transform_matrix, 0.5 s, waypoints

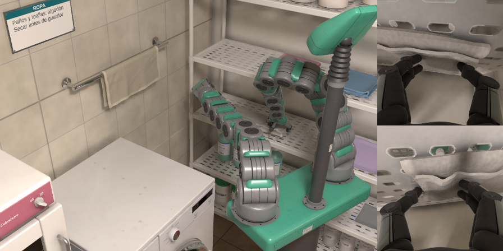R 526 -368 785, 32 -49 -81, 90 42 10, 71, tips 0 -45 145, 12 44 146, -12 43 147. L 838 -249 786, 10 -67 -73, 96 26 -11, 69, tips 0 43 145, 12 -43 146, -12 -43 147. Camera -899 1138 2051, 71 -46 -53, -55 -84 0
right matrix: -0.288 0.904 0.315 0.526 0.763 0.416 -0.495 -0.368 -0.578 0.098 -0.810 0.785; gripper: 0.071; thumb: 0.000 -0.045 0.145; index: 0.012 0.044 0.146; middle: -0.012 0.043 0.147
left matrix: -0.266 0.959 0.101 0.838 0.690 0.262 -0.675 -0.249 -0.673 -0.110 -0.731 0.786; gripper: 0.069; thumb: 0.000 0.043 0.145; index: 0.012 -0.043 0.146; middle: -0.012 -0.043 0.147

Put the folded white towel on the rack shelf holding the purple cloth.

right matrix: -0.291 0.903 0.316 0.522 0.762 0.419 -0.494 -0.369 -0.578 0.096 -0.810 0.786; gripper: 0.075; thumb: 0.000 -0.046 0.145; index: 0.012 0.049 0.146; middle: -0.012 0.044 0.147
left matrix: -0.257 0.962 0.096 0.842 0.677 0.250 -0.692 -0.248 -0.690 -0.113 -0.715 0.786; gripper: 0.083; thumb: 0.000 0.052 0.145; index: 0.012 -0.049 0.146; middle: -0.012 -0.045 0.146
